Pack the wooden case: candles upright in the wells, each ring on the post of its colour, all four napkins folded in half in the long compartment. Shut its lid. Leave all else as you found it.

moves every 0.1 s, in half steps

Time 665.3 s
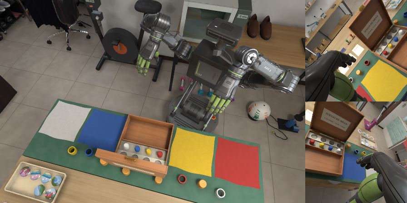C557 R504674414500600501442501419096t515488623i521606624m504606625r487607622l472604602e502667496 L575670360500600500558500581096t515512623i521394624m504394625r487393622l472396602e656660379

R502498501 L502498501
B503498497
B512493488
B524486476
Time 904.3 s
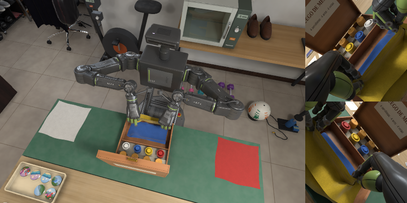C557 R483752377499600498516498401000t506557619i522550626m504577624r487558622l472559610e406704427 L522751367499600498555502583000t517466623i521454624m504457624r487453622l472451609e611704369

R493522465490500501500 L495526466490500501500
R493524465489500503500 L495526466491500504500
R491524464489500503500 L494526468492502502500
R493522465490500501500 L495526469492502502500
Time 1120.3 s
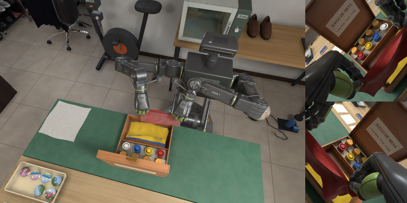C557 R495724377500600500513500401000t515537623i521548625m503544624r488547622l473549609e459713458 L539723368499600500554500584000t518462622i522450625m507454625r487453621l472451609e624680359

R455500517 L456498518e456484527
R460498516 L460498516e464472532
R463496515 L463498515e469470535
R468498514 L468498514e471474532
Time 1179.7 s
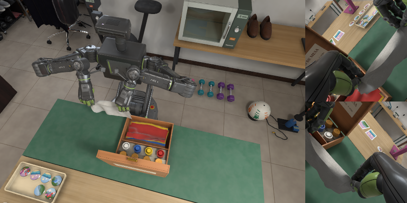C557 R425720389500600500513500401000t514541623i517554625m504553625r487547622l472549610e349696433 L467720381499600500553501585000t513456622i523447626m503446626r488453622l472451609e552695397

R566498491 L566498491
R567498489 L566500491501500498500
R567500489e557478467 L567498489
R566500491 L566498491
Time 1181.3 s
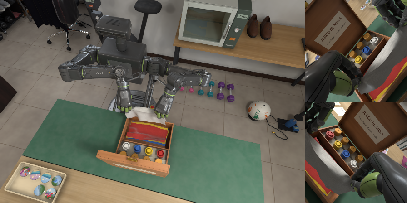C557 R476722380500600500513500401000t514541623i517554625m504553625r487547622l472549610e395685416 L517722372500600500553500585000t513456622i523447626m503446626r488453622l472451609e583713429

R536502494e540472511 L537502492
R532500494e537472513 L532502494
R524500496e529478510 L523500497
R513500498e519486507 L513500498
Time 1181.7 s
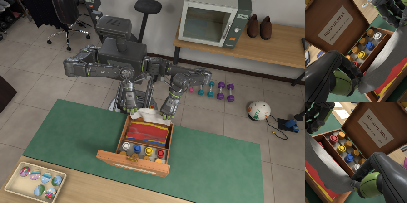C557 R482723379500600500513500401000t514541623i517554625m504553625r487547622l472549610e402679418 L524723371500600500553500585000t513456622i523447626m503446626r488453622l472451609e584715433

R504498500e511492505 L504498500
L500498500
hold
hold
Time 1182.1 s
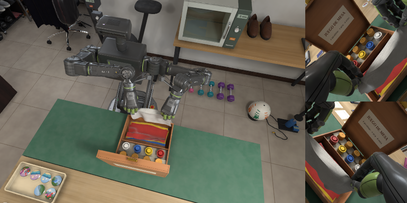C557 R483723379500600500513500401000t514541623i517554625m504553625r487547622l472549610e403678419 L525723370500600500553500585000t513456622i523447626m503446626r488453622l472451609e584715433

hold
hold
R497500501 L496498502
R495500501 L493498503
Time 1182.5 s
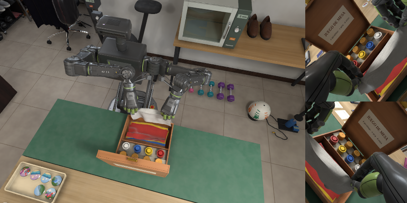C557 R482723378500600500513500401000t514541623i517554625m504553625r487547622l472549610e403678419 L524723370500600500553500585000t513456622i523447626m503446626r488453622l472451609e584715433

hold
hold
hold
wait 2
R493502503 L496504502499502502500
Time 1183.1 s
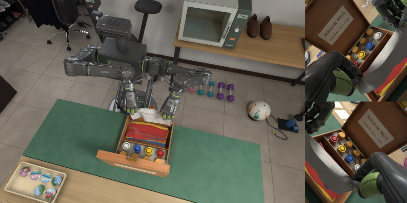C557 R482723379500600500513500401000t514541623i517554625m504553625r487547622l472549610e402678419 L524723370500600500553500585000t513456622i523447626m503446626r488453622l472451609e584715433

R488506504 L491510504
R486510503 L488516504
R486516503 L489522503500502500500
R492522502 L493526503
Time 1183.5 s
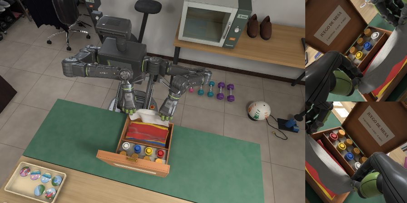C557 R480726379500600500513500401000t514541623i517554625m504553625r487547622l472549610e400679418 L522727371499600500554500584000t513456622i523447626m503446626r488453622l472451609e585716434

R496524502 L498528503
R499526502502498501500 L501530503
R499528502 L499530502
R500526504500500500500 L498524503
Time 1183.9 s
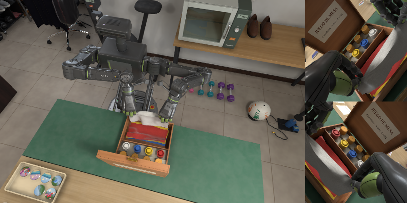C557 R480732379500600501514501401000t514541623i517554625m504553625r487547622l472549610e399682417 L522734371499600500554500584000t513456622i523447626m503446626r488453622l472451609e586717438

R499520509 L499520509
R499516513 L501516514
R501514514 L501514514
R502512513 L500514512
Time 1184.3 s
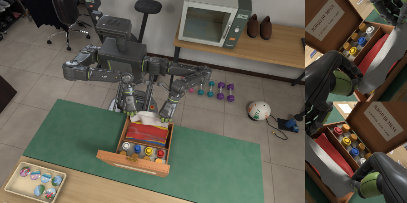C557 R480736382500600500513500401000t514541623i517554625m504553625r487547622l472549610e399683416 L522738374499600500554500584000t513456622i523447626m503446626r488453622l472451609e587718442

R501514510 L500516507
R498516503 L499516502
R496516495 L498516496
R495514490 L496516491
